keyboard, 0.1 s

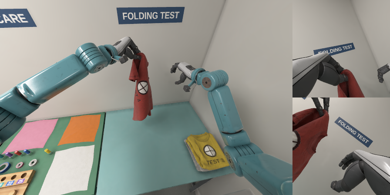R 156 319 523, -26 80 53, -25 -59 77, 50, tips 15 14 124, 21 79 125, 4 80 125. L -36 196 501, 57 66 49, -5 62 -78, 0, tips 17 -38 125, 22 -51 126, 4 -43 123. Base. Head -10 42. Camera 772, 0 67 74, 100 0 0

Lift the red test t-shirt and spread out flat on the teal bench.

R> x1
